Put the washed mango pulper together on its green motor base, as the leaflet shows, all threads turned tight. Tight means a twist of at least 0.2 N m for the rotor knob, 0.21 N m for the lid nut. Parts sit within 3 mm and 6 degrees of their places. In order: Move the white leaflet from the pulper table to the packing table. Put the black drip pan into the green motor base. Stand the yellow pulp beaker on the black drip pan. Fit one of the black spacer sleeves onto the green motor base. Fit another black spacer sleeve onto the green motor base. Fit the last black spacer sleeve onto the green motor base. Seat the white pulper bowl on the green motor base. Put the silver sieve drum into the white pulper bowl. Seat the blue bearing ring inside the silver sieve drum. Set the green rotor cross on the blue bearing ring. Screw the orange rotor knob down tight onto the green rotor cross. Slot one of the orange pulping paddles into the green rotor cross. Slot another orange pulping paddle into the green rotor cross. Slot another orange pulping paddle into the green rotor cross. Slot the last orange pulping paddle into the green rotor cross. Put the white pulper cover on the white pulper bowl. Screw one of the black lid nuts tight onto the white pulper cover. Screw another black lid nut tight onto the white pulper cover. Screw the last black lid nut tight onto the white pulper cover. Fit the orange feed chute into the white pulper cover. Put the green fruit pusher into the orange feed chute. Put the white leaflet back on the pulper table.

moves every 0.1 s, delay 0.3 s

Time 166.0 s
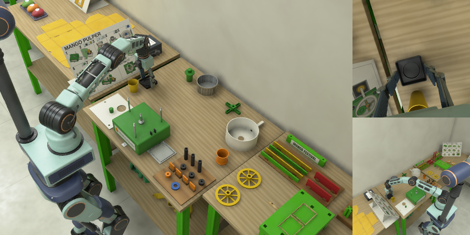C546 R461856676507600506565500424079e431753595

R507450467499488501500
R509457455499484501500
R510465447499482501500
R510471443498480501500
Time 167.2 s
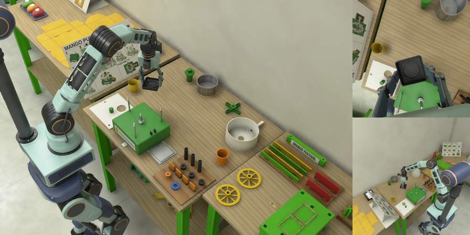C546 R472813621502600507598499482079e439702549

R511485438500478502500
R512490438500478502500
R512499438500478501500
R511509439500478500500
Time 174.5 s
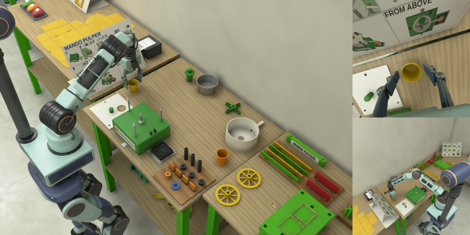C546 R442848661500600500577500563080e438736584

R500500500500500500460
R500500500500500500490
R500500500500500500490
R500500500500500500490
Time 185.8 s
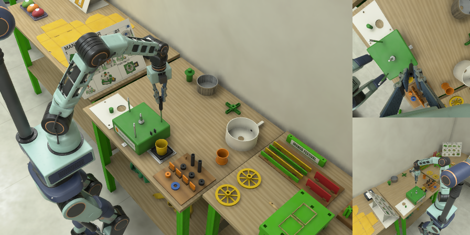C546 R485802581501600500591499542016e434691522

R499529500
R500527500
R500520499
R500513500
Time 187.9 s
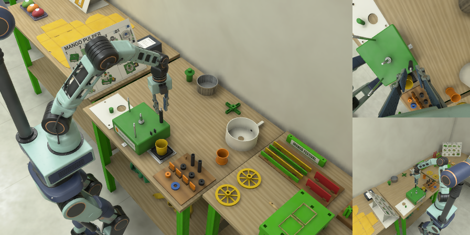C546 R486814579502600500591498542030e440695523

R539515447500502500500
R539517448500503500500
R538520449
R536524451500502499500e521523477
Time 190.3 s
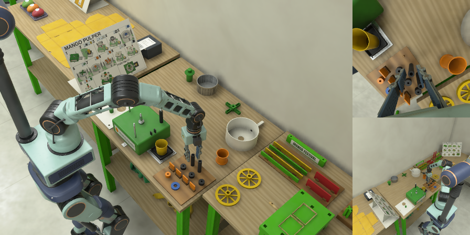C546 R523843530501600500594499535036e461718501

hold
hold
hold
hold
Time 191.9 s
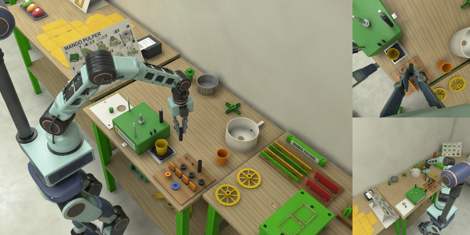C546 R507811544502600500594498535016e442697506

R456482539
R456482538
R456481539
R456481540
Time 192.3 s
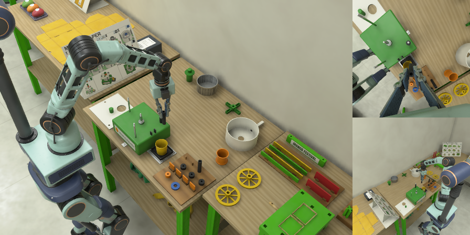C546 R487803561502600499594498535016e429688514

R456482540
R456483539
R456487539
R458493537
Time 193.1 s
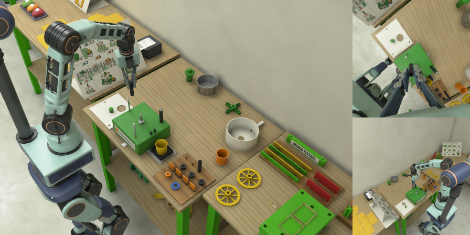C546 R449790594502600500594498535016e410682525

R500509500
hold
hold
hold
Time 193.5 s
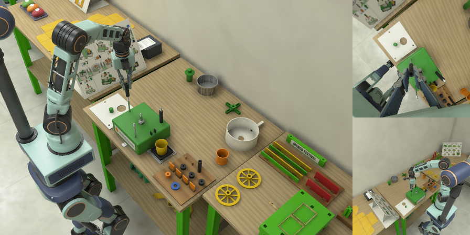C546 R445797598501600500594499535016e415683528

R500504500e506502499
R499509500
R500512500
R500514500
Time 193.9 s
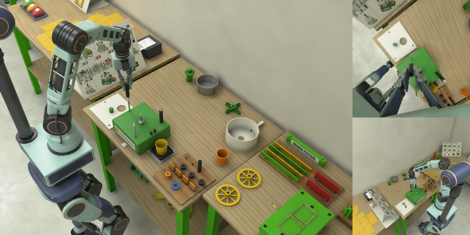C546 R445798598501600500594499535016e415683528

R500521500
R500527500
R500530500
R500531500
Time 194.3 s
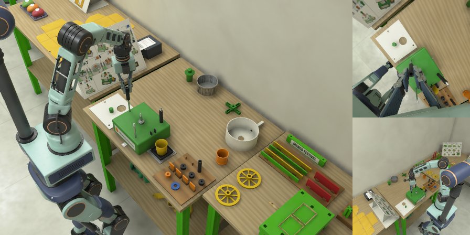C546 R445804598501600500594499535016e419685529

R499530499
R500527500
R500519499
R500512500
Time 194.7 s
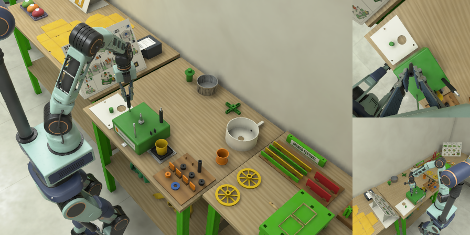C546 R445817598501600500594499535016e427689533

R500505500500500499500
R500502500
hold
hold
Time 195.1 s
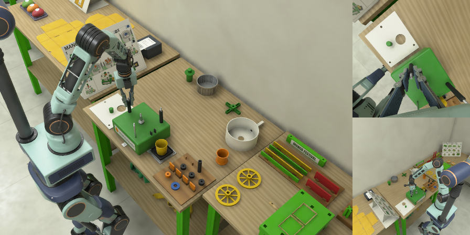C546 R445824598501600500594499535016e431692537

R500502500500500500514
hold
R500501500
hold
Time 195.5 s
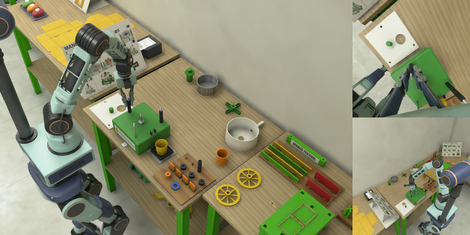C546 R444824598501600500594499535016e431692538

R500493500
R500483500
R502470498
R505457495
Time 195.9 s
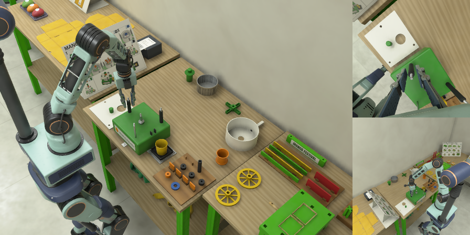C546 R444825598501600500594499535030e431692538

R515457487500501500506
R528467475
R540482465e495496477
R546496458500501501500
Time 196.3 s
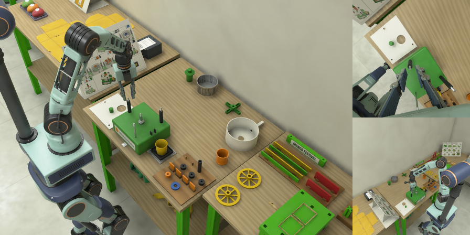C546 R446810596502600500594498535030e424687532

R548507456
R549511456499501500500
R548513457499501500500
R548513456
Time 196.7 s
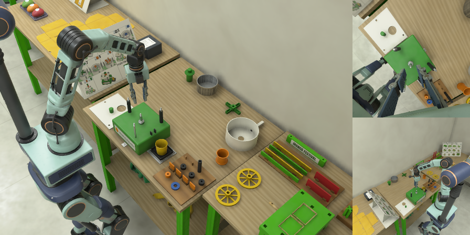C546 R464804581501600501594499533036e420685522

R548514455500501500500
R548513456500502499500
R548513457
R548513457499501499500e526520479
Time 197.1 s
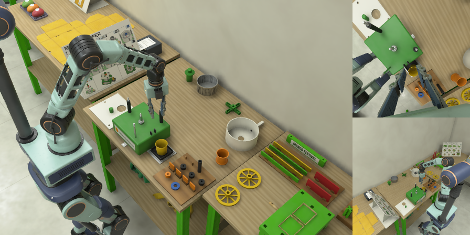C546 R485809562500600500595500532036e429689515

R548514456
R548514457500501499500
R546516459500501499500
R544521461499501499500
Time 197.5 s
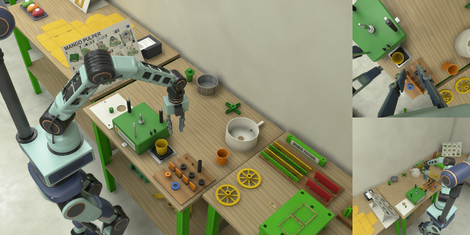C546 R506815543500600500595500530036e441697506

R537527466
R525529478500501499500
R514526489
R506520496
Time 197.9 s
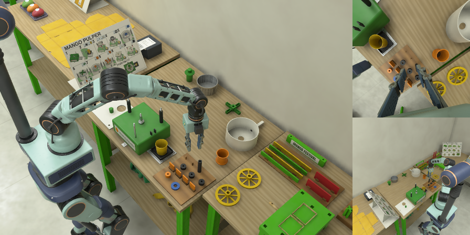C546 R526823525500600500596500529036e453709499

R501513500
hold
hold
hold
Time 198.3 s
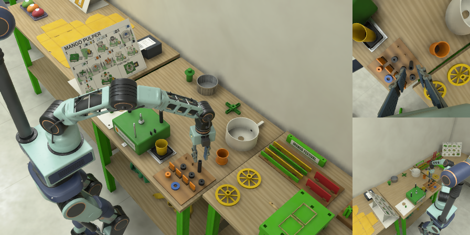C546 R531833521500600500596500528036e460718496

R499509500
R499518500
R500523501
R500520501
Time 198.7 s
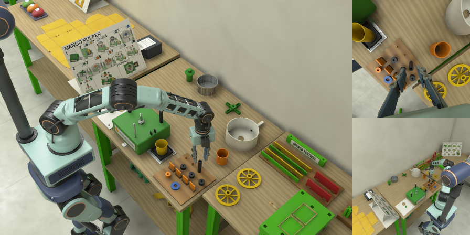C546 R531834521501600500596499528036e460718496

R500512500
hold
hold
R500500500499500499464
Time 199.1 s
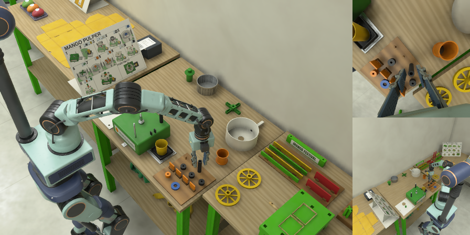C546 R531843521500600500596500528036e463722497

hold
R500500500500500500500
hold
R500500500
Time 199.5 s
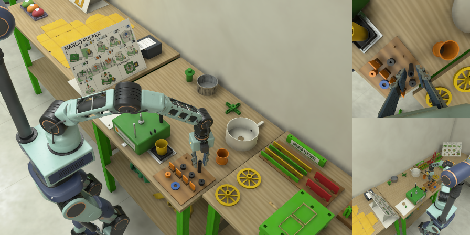C546 R531843521501600499596499528028e463723497

hold
hold
hold
R500489500
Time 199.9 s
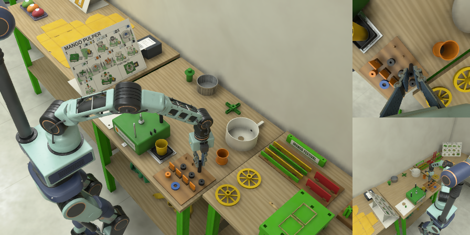C546 R531843521501600500596499528016e463723497

R500477500e492489496
R497464501
R493457503
R482452509
R468454515
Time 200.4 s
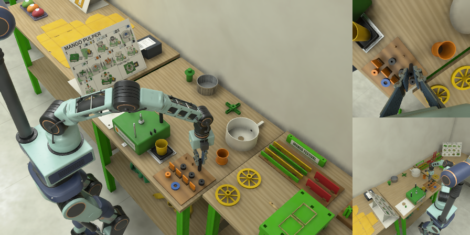C546 R531838521501600499596499528016e461720496

R458460521
R451468523
R447475525
R446479525
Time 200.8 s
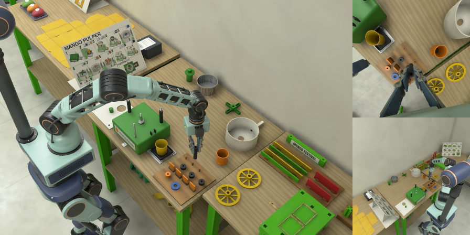C546 R523819525502600500596498528016e450706498

R445480526
R445481526
R445481526
R445481527501500502500
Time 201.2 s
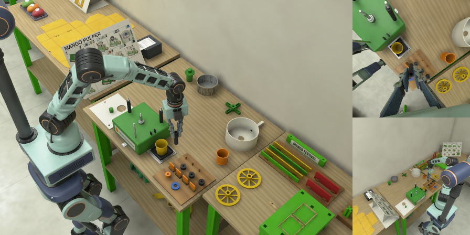C546 R501807535503600499596498528016e432691504

R446482526
R447484525
R455491522
R466498517
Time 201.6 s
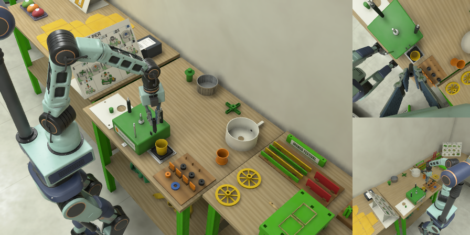C546 R477799546502600499596498528016e409681513

R481506510
R493510504
R499508501
hold
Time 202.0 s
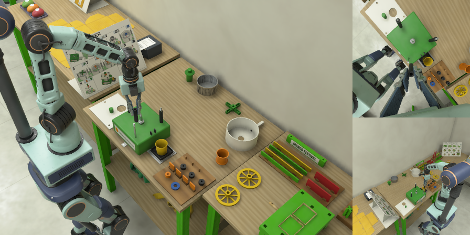C546 R457795554502600499596499528016e388679524

hold
hold
R501505499
R500509499499500499500
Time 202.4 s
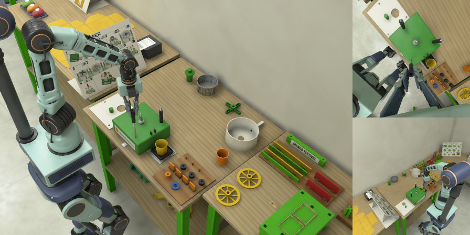C546 R456798555500600500596500528016e390679523

R500512499
R500513500
R500520500
R500528500e535504484
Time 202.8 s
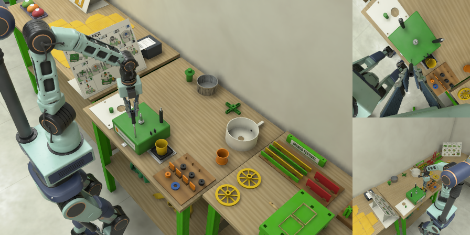C546 R456800555501600499596499528016e391679523

R500532500
R500531500
R500530500
R500527500
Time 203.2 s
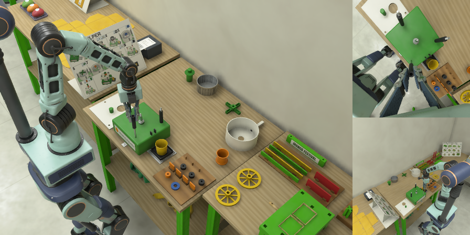C546 R456808555501600499596499529016e402680518

R500520500
R499512499
R499506500
hold
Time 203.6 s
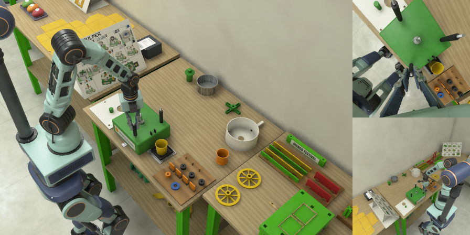C546 R456822555501600500596499529016e418684514

hold
R500502499500500501514
hold
hold
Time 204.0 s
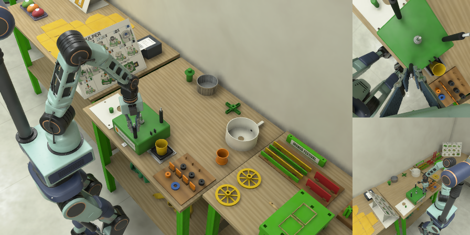C546 R456824555502600499596498529016e421685515

hold
R500497500
R501488500
R501476500
